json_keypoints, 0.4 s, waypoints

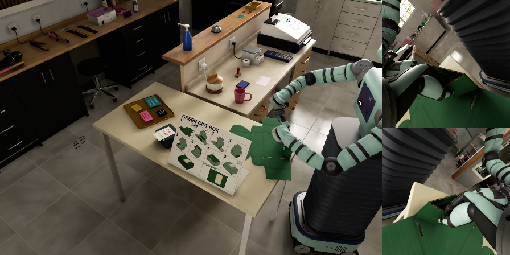R 423 -75 913, 0 0 -100, -47 88 0, 0, tips 12 32 105, 18 41 105, 3 46 104. L 422 58 914, -1 0 -100, 45 89 0, 0, tips 12 -32 104, 17 -42 104, 3 -46 105. Base. Camera 728 1325 2113, 14 -74 -65, -99 -16 -2
{"right": {"points": [422.8, -74.8, 1033.4, 427.4, -83.9, 913.4, 418.0, -66.3, 913.4], "thumb": [12.2, 32.0, 104.9], "index": [18.1, 40.9, 105.1], "middle": [3.4, 45.6, 104.3]}, "left": {"points": [422.5, 58.6, 1034.1, 426.2, 67.4, 914.1, 417.2, 49.5, 914.1], "thumb": [11.8, -32.2, 104.4], "index": [17.2, -41.8, 104.2], "middle": [2.9, -45.7, 104.9]}, "base": [0.0, 0.0, 0.000]}

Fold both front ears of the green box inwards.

{"right": {"points": [436.9, -95.4, 1033.0, 439.3, -105.2, 913.0, 435.3, -85.6, 913.0], "thumb": [14.6, 38.1, 102.9], "index": [17.4, 39.2, 104.2], "middle": [3.9, 42.9, 103.1]}, "left": {"points": [435.8, 78.7, 1034.1, 437.3, 88.8, 914.1, 433.8, 68.7, 914.1], "thumb": [14.5, -37.9, 103.2], "index": [17.6, -40.6, 103.9], "middle": [3.5, -43.7, 103.9]}, "base": [0.1, 0.0, 0.000]}
